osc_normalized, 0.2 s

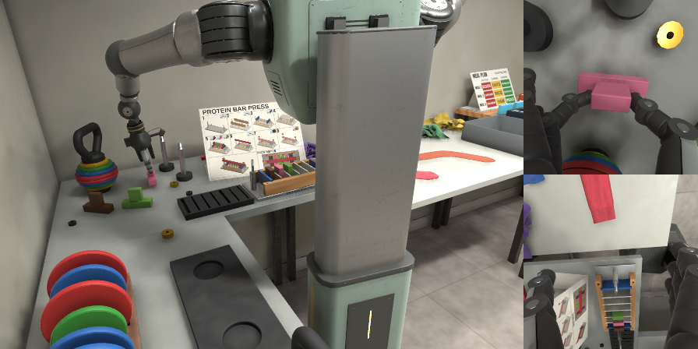R 476 -332 261, 1 0 -100, -99 -16 -1, 126, tips 0 -75 145, 23 74 147, 0 74 147, -23 74 147. L 623 480 75, 9 -12 -99, -99 -11 -7, 35, tips 0 28 144, 23 -86 141, 0 -25 146, -23 -87 141. Base. Camera -686 367 548, 89 -23 -39, -26 -96 -4

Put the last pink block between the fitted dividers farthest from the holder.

[0.000, 0.000, 0.000, 0.000, 0.000, 0.000, -1.00, 0.000, 0.000, 0.000, 0.000, 0.000, 0.000, 0.000, 0.000, 0.000, 0.000, 0.000, 0.000, -0.070, -0.056, 0.153, 0.000, 0.001, -0.135, 0.67, 0.000, 0.000, 0.000, 0.000, 0.010, 0.001, 0.000, 0.000, 0.000, 0.000, 0.028, 0.018, 0.000, 0.000, 0.000]
